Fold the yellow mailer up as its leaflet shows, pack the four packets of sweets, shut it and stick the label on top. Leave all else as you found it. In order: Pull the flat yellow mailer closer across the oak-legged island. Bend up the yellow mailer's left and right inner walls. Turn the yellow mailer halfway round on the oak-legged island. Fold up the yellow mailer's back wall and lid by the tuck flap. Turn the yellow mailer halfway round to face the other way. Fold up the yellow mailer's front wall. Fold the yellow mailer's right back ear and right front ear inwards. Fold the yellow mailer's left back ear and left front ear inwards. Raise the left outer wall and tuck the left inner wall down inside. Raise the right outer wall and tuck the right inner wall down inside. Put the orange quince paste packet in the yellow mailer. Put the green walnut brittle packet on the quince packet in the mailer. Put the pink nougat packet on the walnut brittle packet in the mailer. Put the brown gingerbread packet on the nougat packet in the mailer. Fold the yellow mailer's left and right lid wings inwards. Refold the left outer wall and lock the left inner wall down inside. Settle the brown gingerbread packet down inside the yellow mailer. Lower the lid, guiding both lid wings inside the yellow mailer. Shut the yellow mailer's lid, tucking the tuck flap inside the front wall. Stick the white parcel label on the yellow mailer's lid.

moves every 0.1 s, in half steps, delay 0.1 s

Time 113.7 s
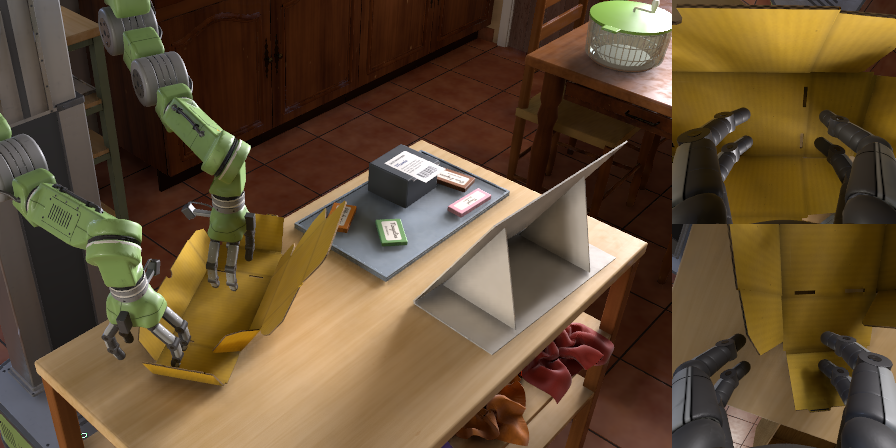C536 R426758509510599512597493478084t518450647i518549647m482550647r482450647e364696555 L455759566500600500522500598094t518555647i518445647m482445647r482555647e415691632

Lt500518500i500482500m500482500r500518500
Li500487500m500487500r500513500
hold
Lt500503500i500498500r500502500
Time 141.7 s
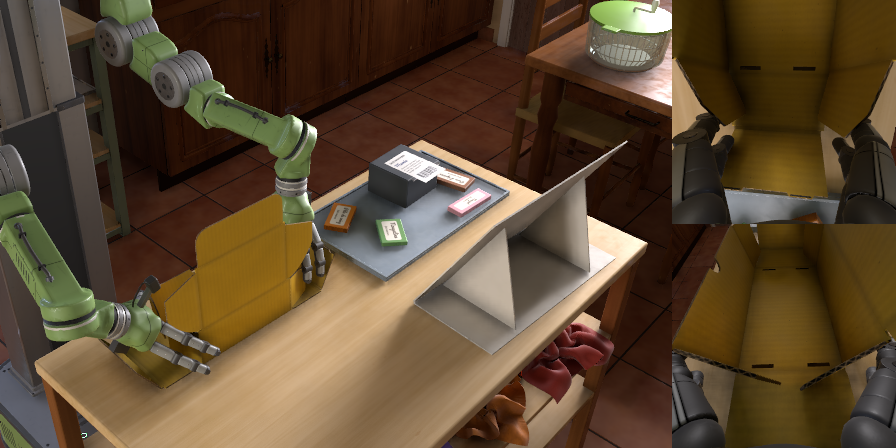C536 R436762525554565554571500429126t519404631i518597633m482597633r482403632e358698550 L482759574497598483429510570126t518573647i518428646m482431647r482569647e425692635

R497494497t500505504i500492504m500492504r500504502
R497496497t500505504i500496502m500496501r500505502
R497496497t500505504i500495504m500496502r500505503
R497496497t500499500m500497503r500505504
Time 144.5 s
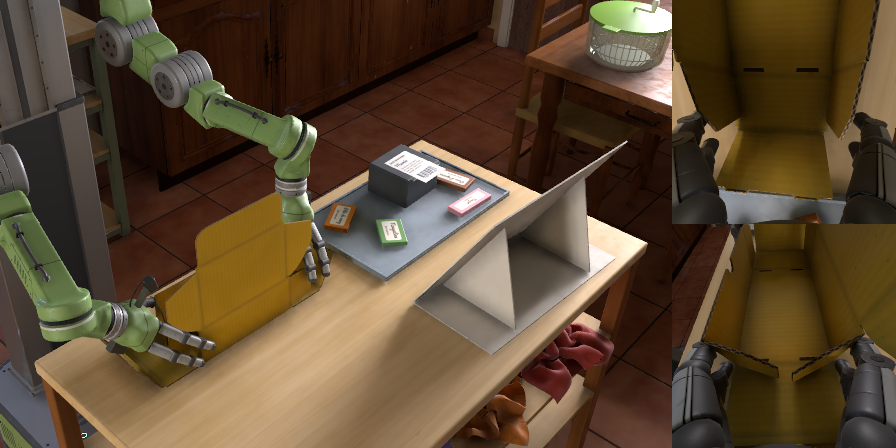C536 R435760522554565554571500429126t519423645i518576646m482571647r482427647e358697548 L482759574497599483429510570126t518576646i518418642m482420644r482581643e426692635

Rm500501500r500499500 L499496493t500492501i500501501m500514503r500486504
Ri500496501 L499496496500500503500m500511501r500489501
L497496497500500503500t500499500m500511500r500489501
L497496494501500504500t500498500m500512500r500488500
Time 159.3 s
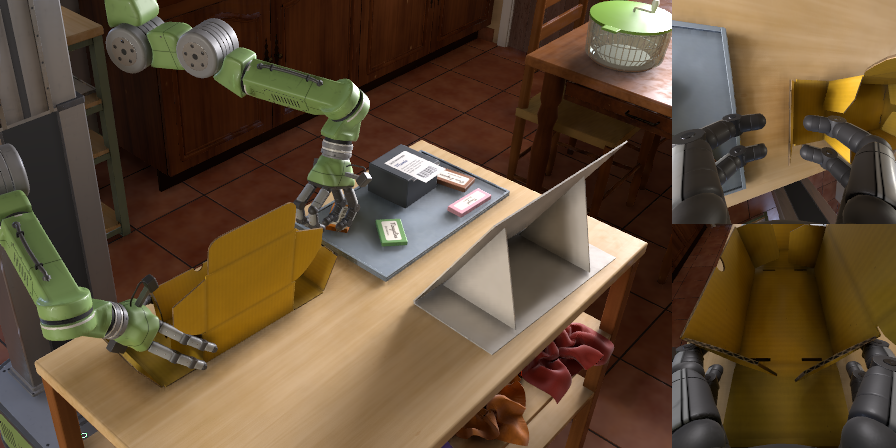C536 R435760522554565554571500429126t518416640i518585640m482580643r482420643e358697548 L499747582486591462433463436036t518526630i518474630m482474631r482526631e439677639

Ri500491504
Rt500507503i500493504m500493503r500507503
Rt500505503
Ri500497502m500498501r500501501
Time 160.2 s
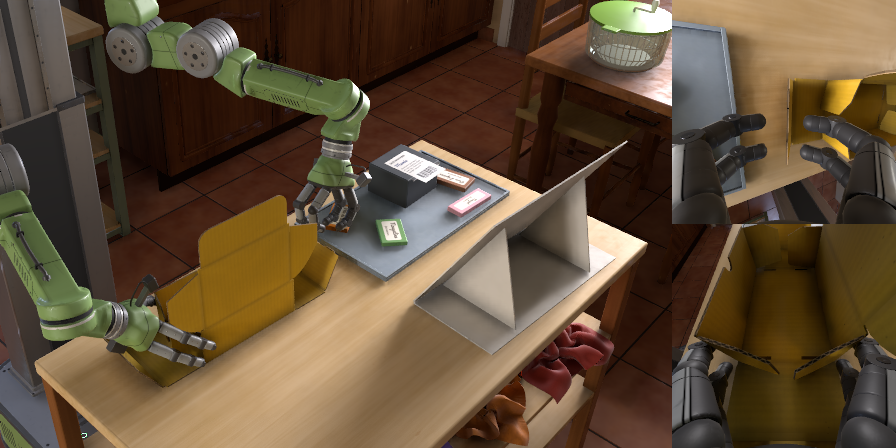C536 R435760522554565554571500429126t518421644i518579644m482572647r482427647e358697548 L499747582486591462433463436036t518526630i518474630m482474631r482526631e439677639

Ri500499500r500498499 L488526490m500505500
L485534487t500496500i500505500m500505500r500495500
L486534485
L485534484t500498500
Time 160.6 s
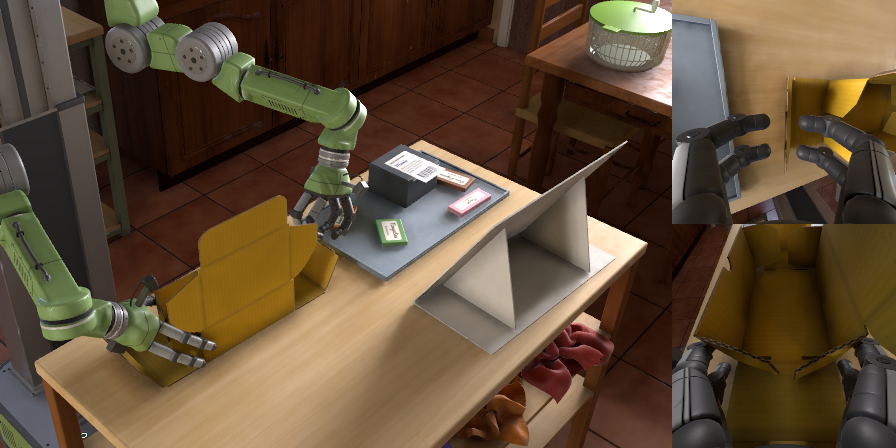C536 R435760522554565554571500429126t518421643i518579643m482574646r482425646e358697549 L496753580485591462433463436025t518521630i518480630m482480631r482520630e438680638

Rm500501500 L485532487t500501499i500502499m500502499r500498499
Rt500500501 L489520494t500498499i500506498m500506498r500494498
L494508497t500501500i500501500m500501500r500499500
Lt500497500i500503499m500503499r500497499
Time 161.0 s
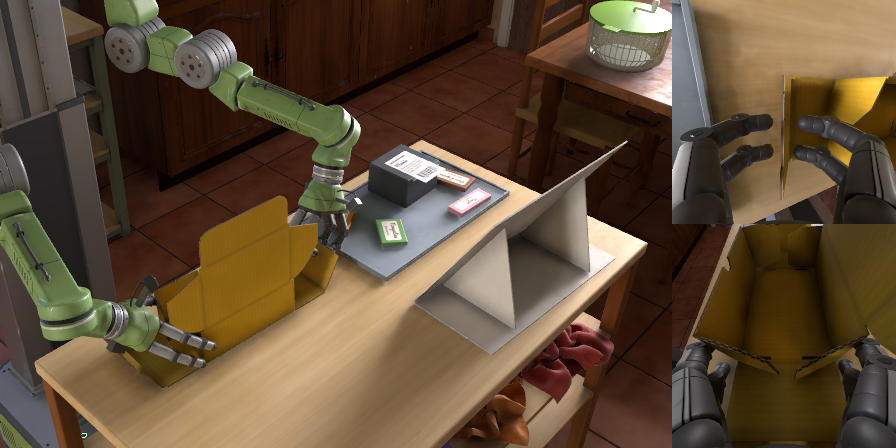C536 R435760522554565554571500429126t518420643i518579643m482575646r482425646e358697549 L494758578485591462433463436021t518520630i518483629m482483630r482517629e437682637

Rt500501500 L499498501t500498501i500501501m500501501r500499501
Lt500495501i500504501m500504501r500496501
Lt500495500m500504501
Lt500495500i500504500m500505500r500496500
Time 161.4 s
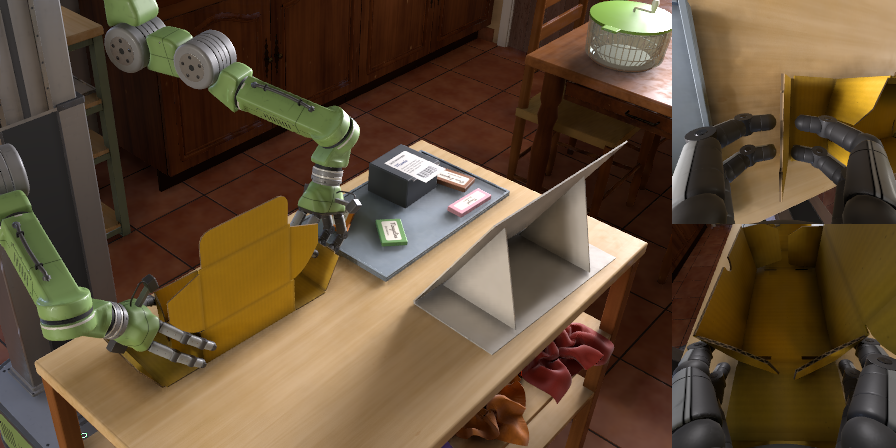C536 R435760522554565554571500429126t518420643i518579643m482575646r482425646e358697548 L494758577485591462433463436014t518515631i518486630m482486631r482514630e437682637

Lt500496500i500505500m500505500r500495500
Lt500496500i500505500m500505500r500495500
Lt500496500i500505500m500505500r500495500
Lt500496500i500505500m500505500r500495500
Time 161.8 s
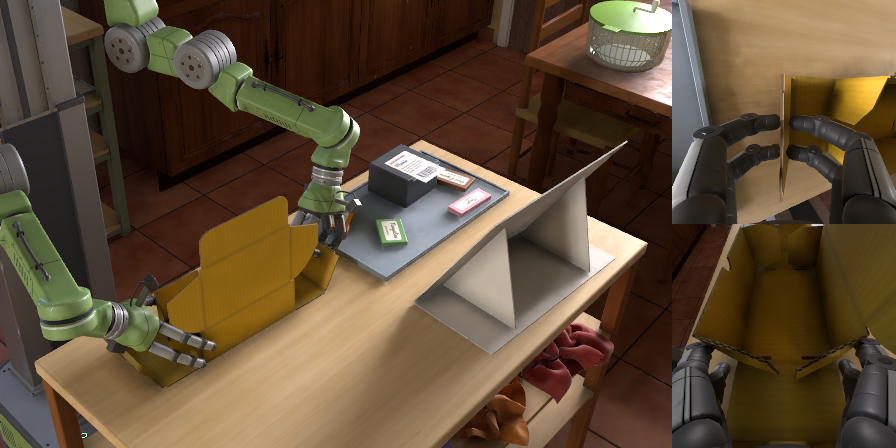C536 R435760522554565554571500429126t518420643i518579643m482575646r482425646e358697549 L494758577486591462433463436005t518511631i518491631m482491631r482509631e437682637

Lt500496500i500499500m500501500r500501500
Lt500496500i500499500r500500499
Lt500499498i500505497m500505497r500495497
Lt500494495i500515492m500514491r500486492
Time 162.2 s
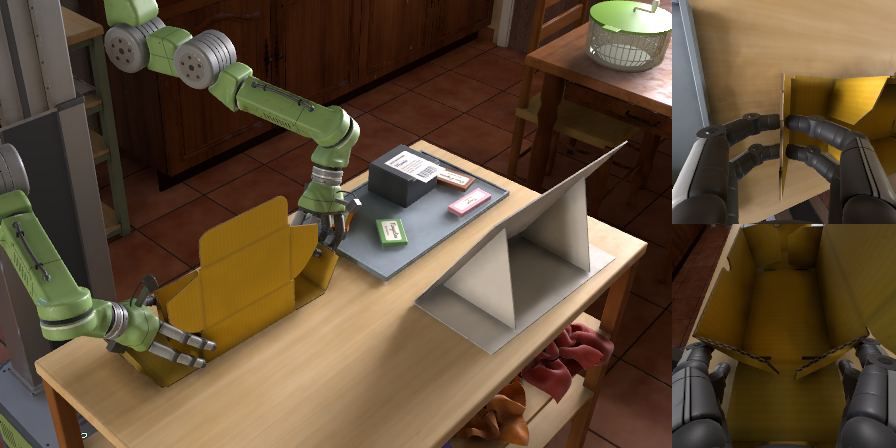C536 R435760522554565554571500429126t518420643i518579643m482575646r482425646e358697548 L494758577485591462433463436001t518507631i518490631m482492631r482509631e437682637

Lt500489491i500522485m500521484r500480486
Lt500487491i500521485m500522484r500478485
hold
Lm500521485
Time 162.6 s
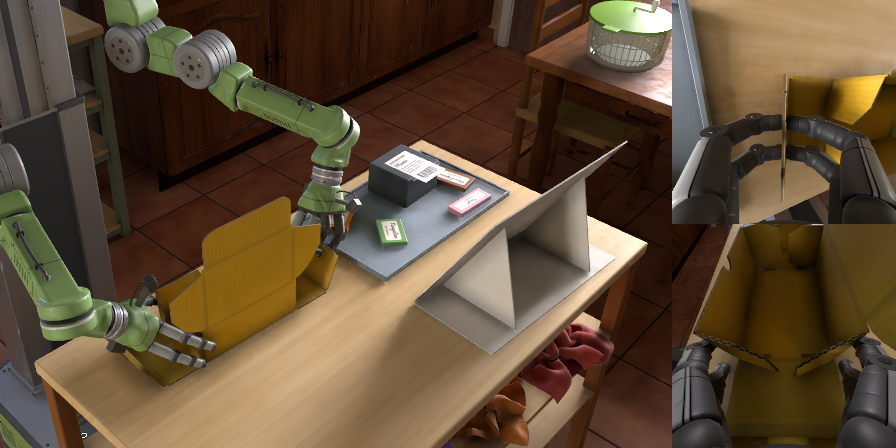C536 R435760522554565554571500429126t518420643i518579643m482575646r482425646e358697548 L494758577485591462433463436000t518507630i518494630m482494630r482508630e437682637

hold
Lr500478484
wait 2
R501500501
R504500504500502500500
R507500507
R507500507500502500500
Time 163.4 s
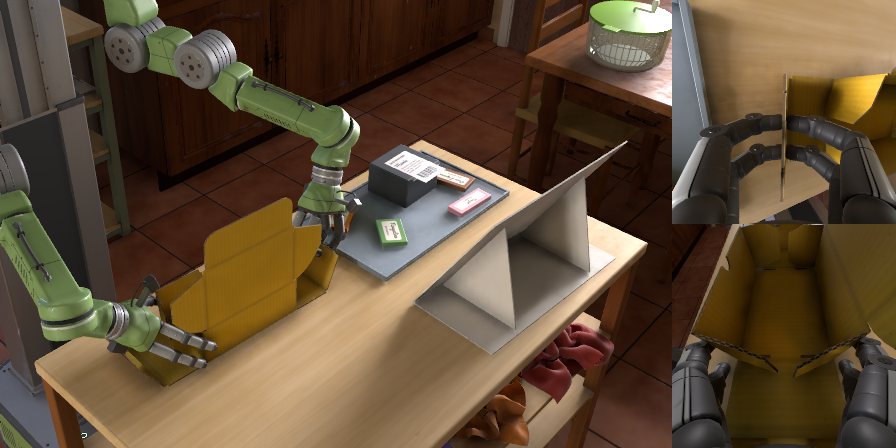C536 R436760523554565554570500429126t518419643i518580643m482575646r482425646e358697549 L494758577485591462433463436000t518507630i518494630m482494630r482508630e438682637

R505500506 L499500501500500500500
hold
hold
Ri500499501
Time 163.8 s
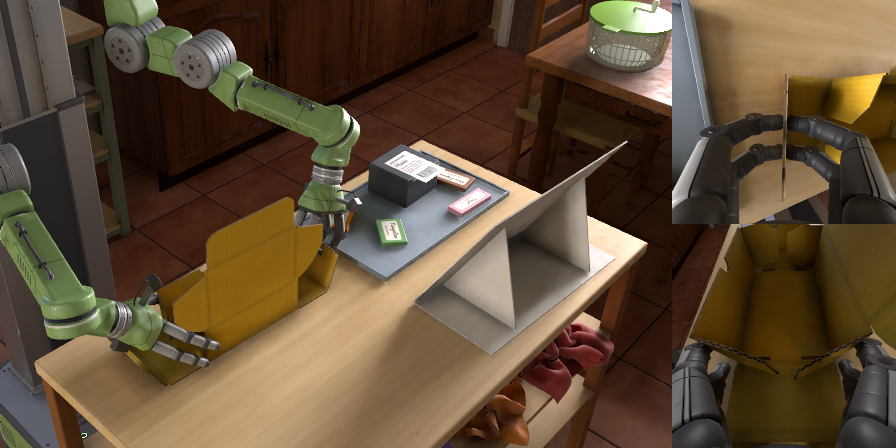C536 R437760523555565553570500429126t518418642i518580643m482575646r482425646e359697549 L495758578486591462433463436000t518507630i518494630m482494630r482508630e438682637

Rt500501500
Rt500499500i500500499
Rt500498499i500501499m500502499r500498500
hold
Rm500502499
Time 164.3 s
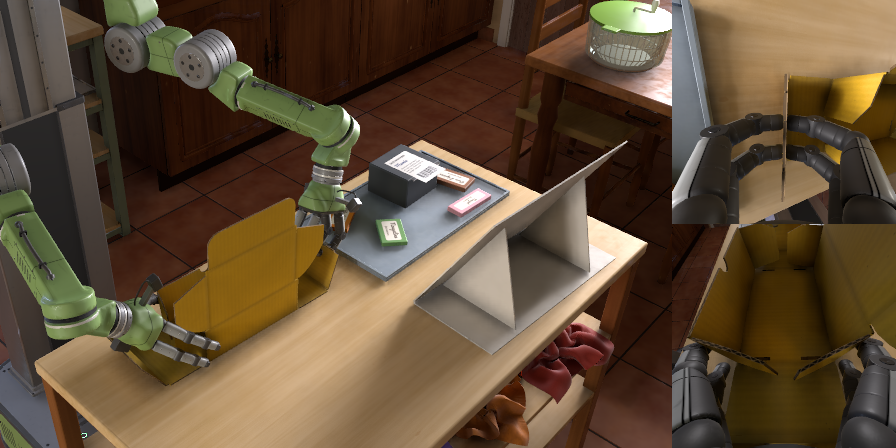C536 R437761523555565553570500428126t518416641i518582641m482576646r482423645e359697549 L495758578486591462433463436000t518507630i518494630m482494630r482508630e438682637

hold
hold
Rt500501500r500500499
Rt501506503i500501500m500497501r500504502
Rt501511505i500493503m500489504r500512504
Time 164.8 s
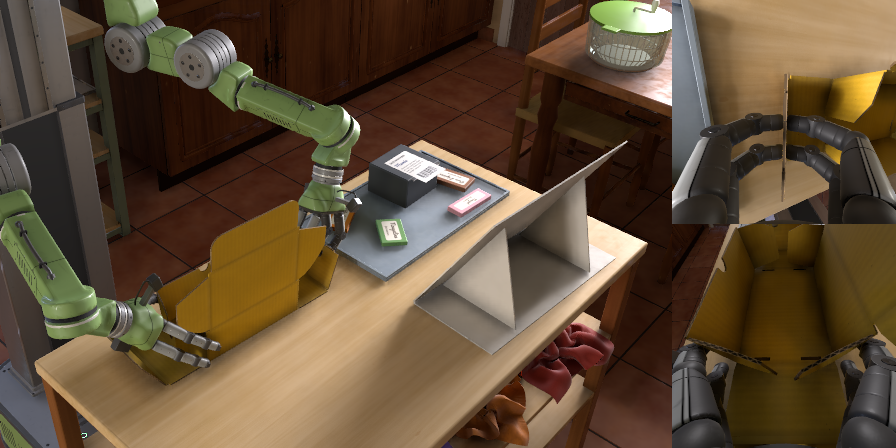C536 R437761523555565553570500428126t518416641i518583641m482577645r482423645e359697549 L495758578486591462433463436000t518507630i518494630m482494630r482508630e438682637

Rt501515506i500483506m500480506r500521506
Rt500516506i500476508m500476506r500525506
Rm500481504
Rt500508503i500490504m500489501r500509500
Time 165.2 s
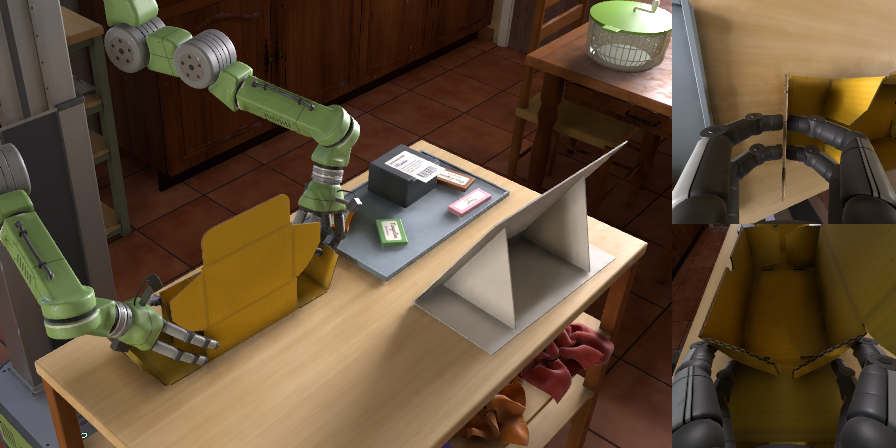C536 R437760523555565553570500428126t519427646i518572645m482562650r482440651e359697549 L495758578486591462433463436000t518507630i518494630m482494630r482508630e438682637

Rt500505502i500496502m500496500r500504499
Rt499502501i500499501m500501499r500500499 Lt500487490i500519487r500478483
Rt499501501i500501500m500504499r500495499
Rt500501501i500502500m500505499r500494499
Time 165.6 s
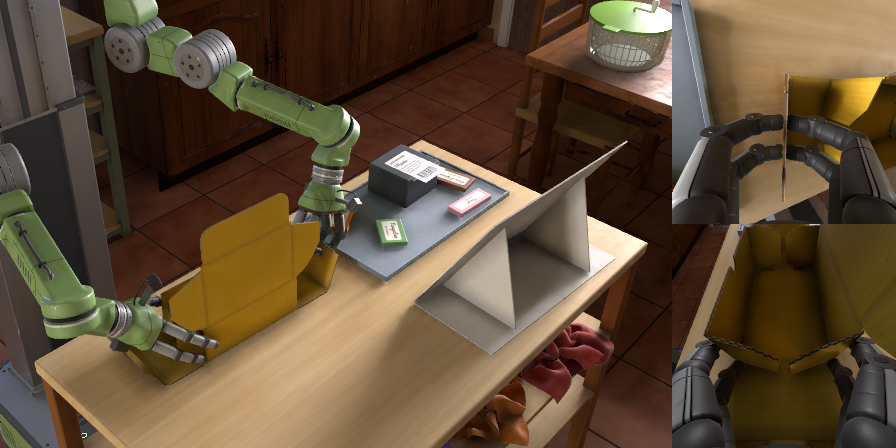C536 R437760523554565553570500428126t518426646i518574645m482562649r482441650e359697549 L495758578486592462433463436000t518508630i518494630m482494630r482508630e438682637

Rt500500501i500503499m500505498r500493498 L496498498
Ri500503499m500504498 L495482494503500494500
Rm500503499r500496499 L492462491509500486500
Rt500501500m500503499 L485450484512498483500
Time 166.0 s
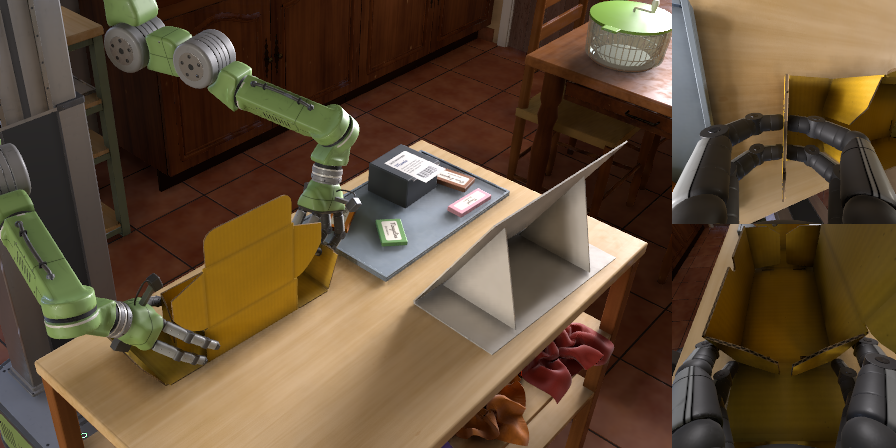C536 R437760523555565553570500428126t518423646i518579643m482567648r482434648e359697549 L494756577488593464432466435000t518508630i518494630m482494630r482508630e435680637

Rr500498499 L477448478510498485500
L472454474509500483500
Rm500501500 L470458471509500483500
Rm500501500r500499500 L467462468509498486500
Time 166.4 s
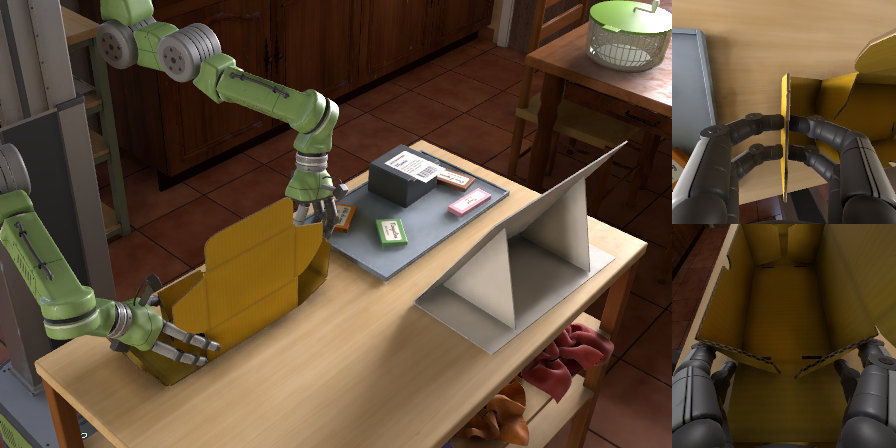C536 R437760523555564553570500428126t517420644i518585640m482570647r482432647e359697549 L490745573502596474428483432000t518508630i518494630m482493630r482508630e427677636

Ri500494503 L464466465507498487500
L460472464508498485500
L459480462508498485500
L457486461508498485500
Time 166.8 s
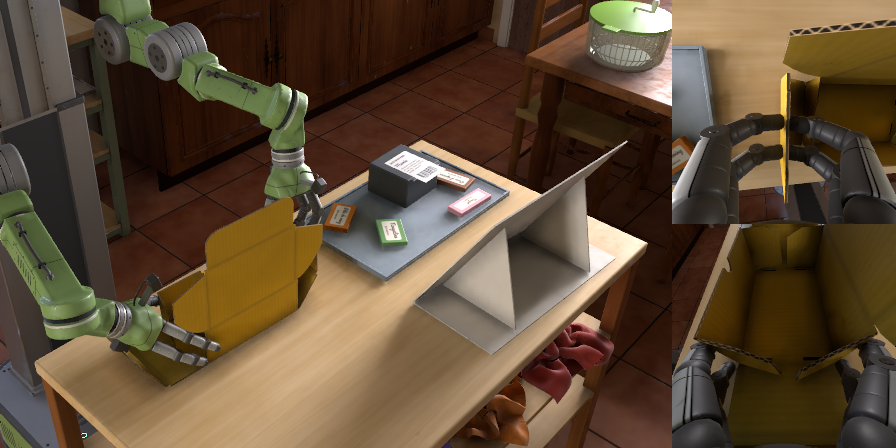C536 R437760523555565553570500428126t518422645i518583642m482571647r482431647e359697549 L483739566513597481428497431000t518508631i518494630m482493630r482508630e422678634

L456494459508500485500m500521487
L456500459506500486500
L457506463507500487500
L472508477503498492500
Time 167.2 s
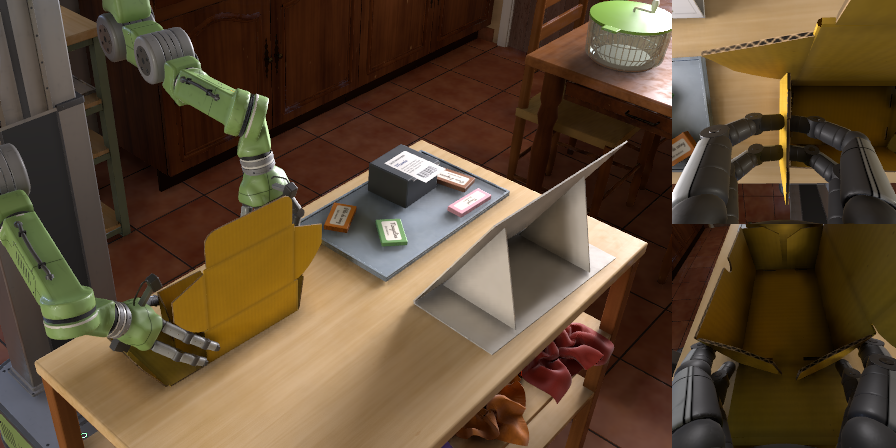C536 R437761523555564553570500428126t518422645i518583642m482571647r482431647e359697549 L475737558523597488427508432000t518508631i518493631m482493629r482508630e418677629

hold
L494506497t501486488i500520486m500522488r500479485
hold
Lt501488490i500516489m500518491r500483488
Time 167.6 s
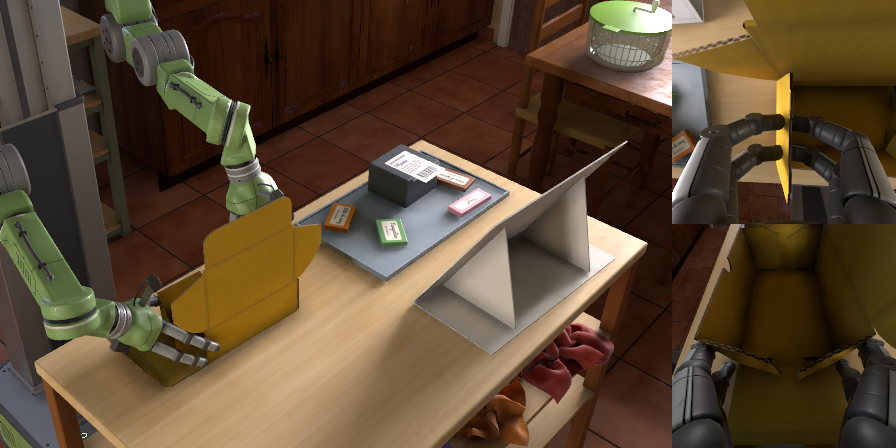C536 R437761523555565553570500428126t518422645i518582642m482571647r482431647e359697549 L474737557525596490428512432000t518508631i518493631m482492629r482507630e417678629

Lt500495496i500507496m500507497r500493496
Lt499500500i500500501m500501500r500499500
Lt499501500i500499500m500499500r500501500
Lt500501499i500498500r500501499
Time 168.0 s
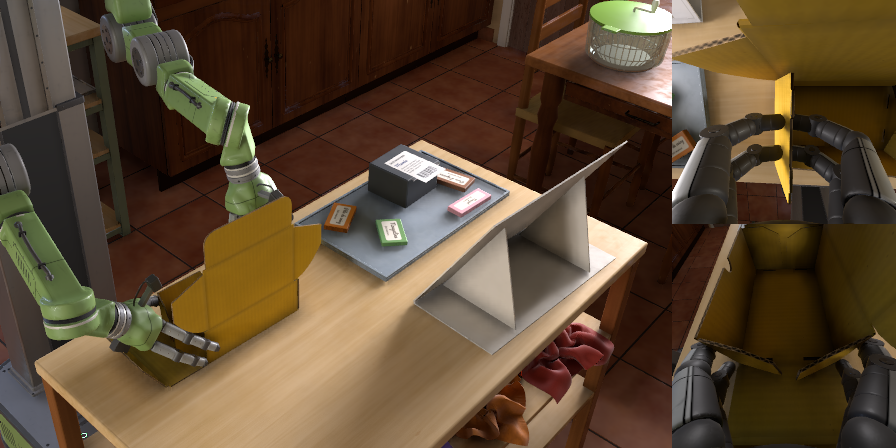C536 R437761523555564554570500428126t518422645i518582642m482571647r482431647e359697549 L473738556525596490428511432002t518511633i518493631m482490629r482509631e417678629

Lt500501498i500497499m500499500r500502499
Lt500504499i500494500m500496501r500504500
L499498501499500499500t500510499i500488500m500489501r500511500
Lt500514499i500487500m500484500r500513500
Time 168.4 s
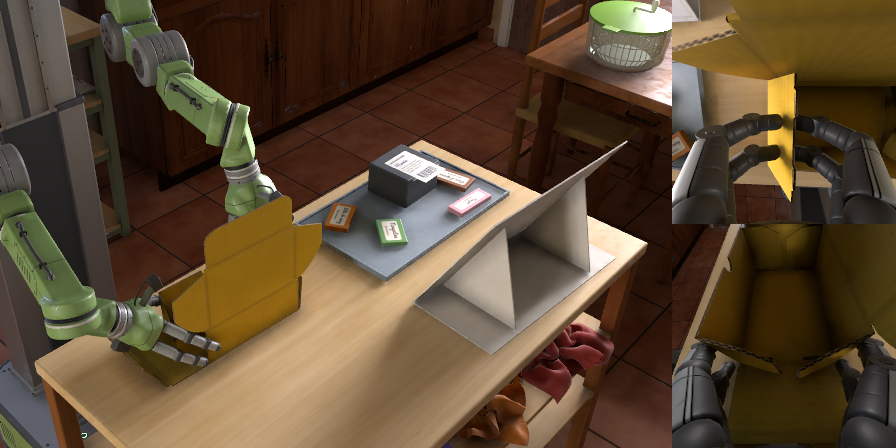C536 R437761523555565553570500428126t518423645i518582642m482571647r482431647e359697549 L473738556525596489428511431013t518516632i518487631m482485630r482513630e417678629

L497498503t500509500m500485500r500510500
Lt500502500m500489500
Lt500498499
L501496501t501499499i500499500m500502500
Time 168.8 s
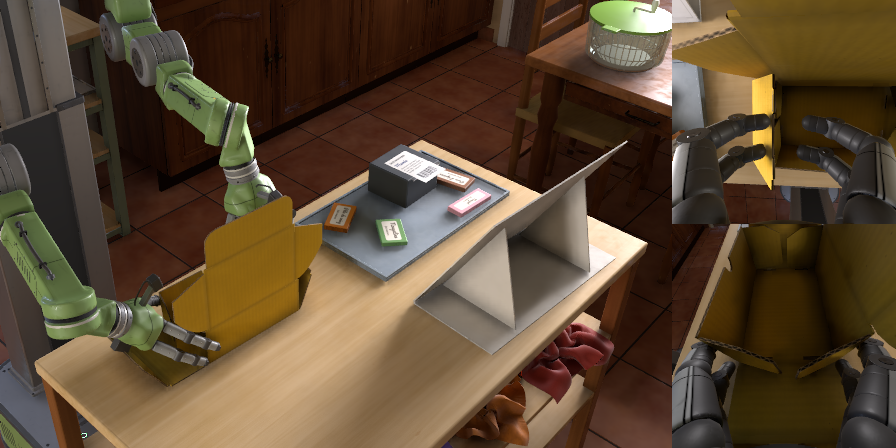C536 R437761523555565553570500428126t518423645i518582642m482571647r482431647e359697549 L473738556526596489428511431031t518524631i518477631m482470630r482523630e416678629

L504468504499500501500t500504500i500495500m500501500r500505500
L508440509494500503500m500502500
L526444522486498508500
L544472535476498515500
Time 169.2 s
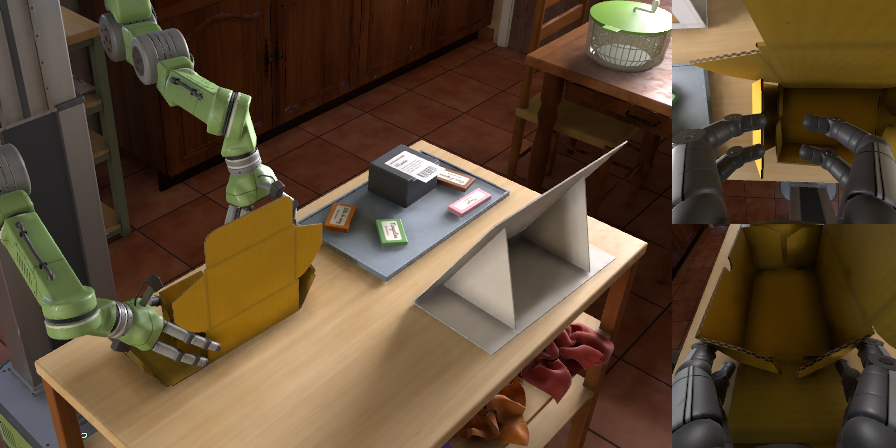C536 R437761523555565553570500428126t518423645i518582642m482571647r482431647e359697549 L475730557524596485428508431038t518527631i518473631m482472630r482527630e417678631

L557490543468500516500
L558498541468500516500
L555500541470498515500
L554502540470498515500
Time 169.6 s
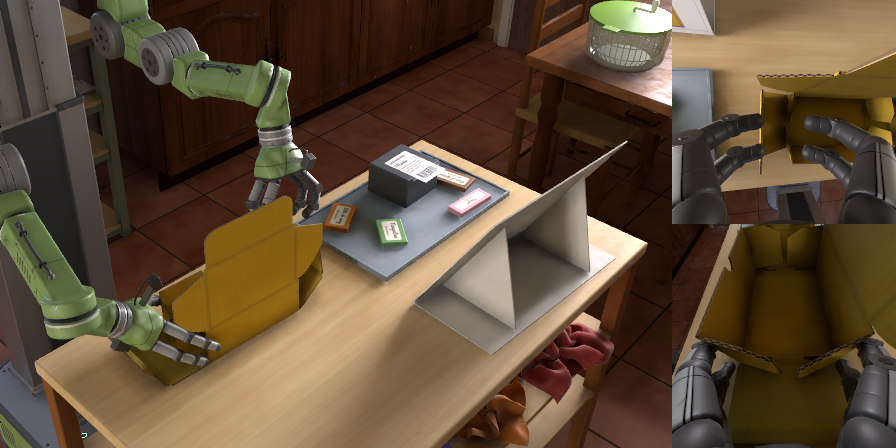C536 R437761523555565553570500428126t518423645i518582642m482571647r482431647e359697549 L486728564513593465429484431040t518528631i518472631m482472630r482528630e422681639

L549508534468498516500
L539518527467496515500
L529530519469494513500
L522536512469492513500
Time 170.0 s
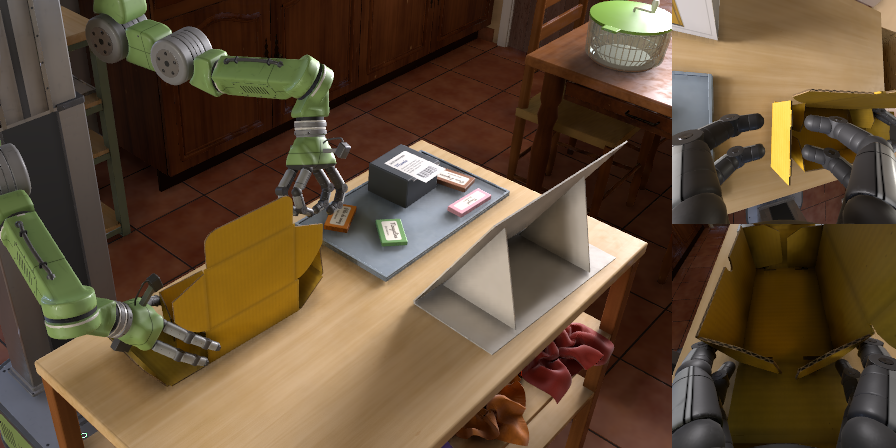C536 R437761523555565553570500428126t518423645i518582642m482571647r482431647e359697549 L496732571503581442435458437040t518528631i518472631m482472630r482528630e426684643

L520540509469492513500
L517544509469492513500
L514550506469490513500
L513556502469490513500
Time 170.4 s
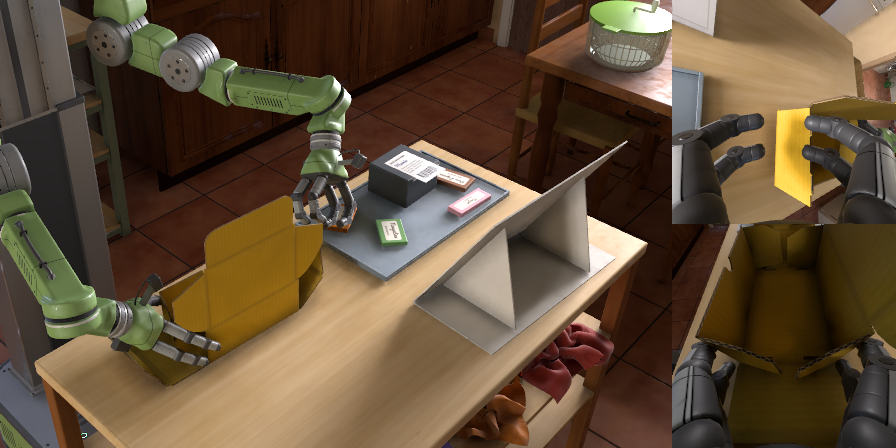C536 R437761523555565553570500428126t518423645i518582642m482571647r482431647e359697549 L500741571499566425444437446040t518528631i518472631m482472630r482528630e429690646

L506568495471490513500
L499576490474490513500
L496552493483492508500
L497518497
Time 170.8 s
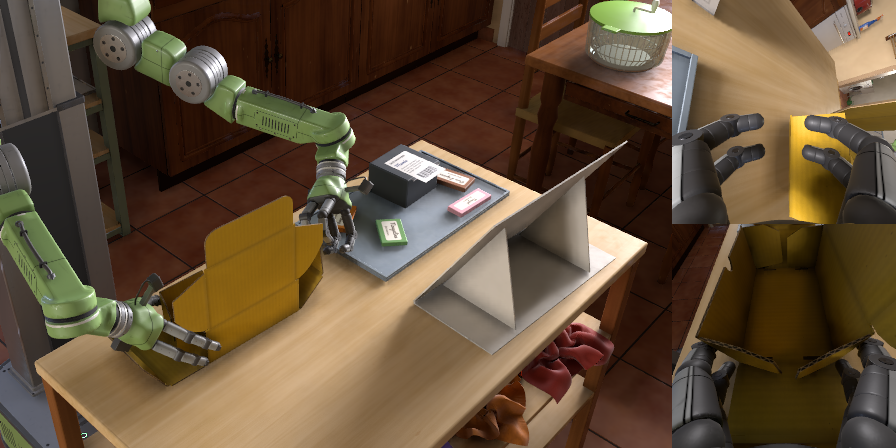C536 R437761523555565553570500428126t518423645i518582642m482571647r482431647e359697549 L501754570498552415453424455040t518528631i518472631m482472630r482528630e433697647

L497500500
hold
hold
hold
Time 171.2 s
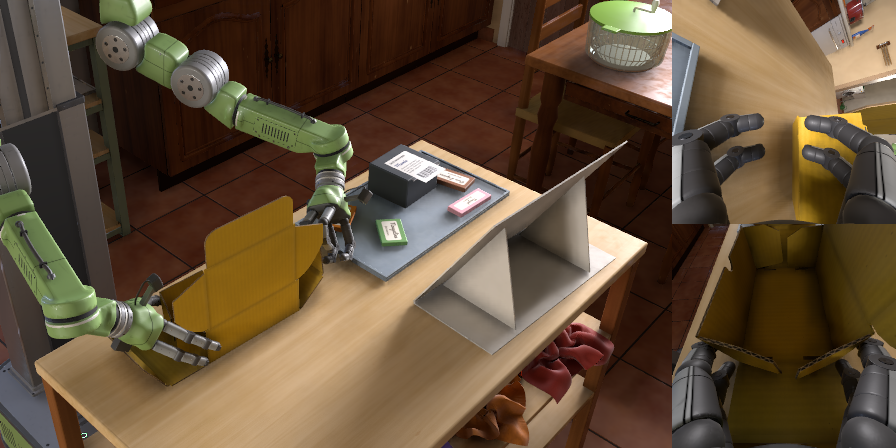C536 R437761523555565553570500428126t518423645i518582642m482571647r482431647e359697549 L501754569499551414454424455040t518528631i518472631m482472630r482528630e432697647

Rt500503501i500492504m500495502r500504501
Rt500506502i500485506m500489503r500511502
Rt500509503i500480507m500484504r500516503
Ri500484506m500487503r500511503
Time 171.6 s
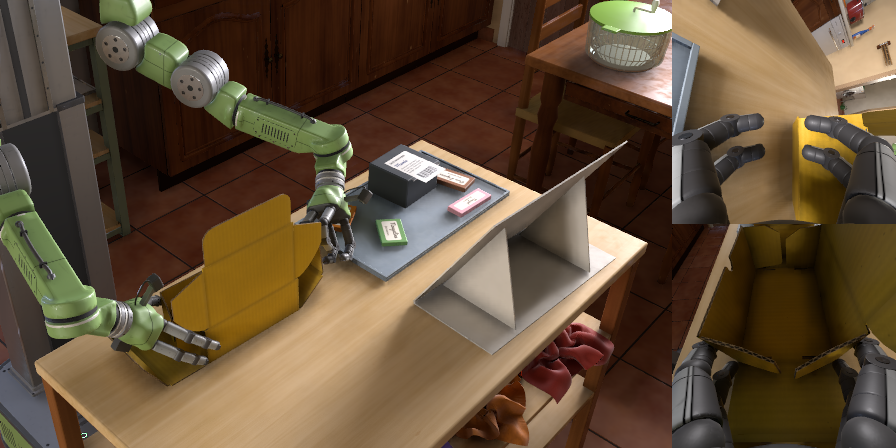C536 R437760523555565553570500428126t518425646i518574645m482564649r482439649e359697549 L502754569499551414454424455040t518528631i518472631m482472630r482528630e432697647

Rt500509503i500491504m500493500r500506500
Rt500506502i500495503m500499499r500503500
Rt500505502i500497502m500502499r500500499
Rt500503501i500498501m500505499r500497499
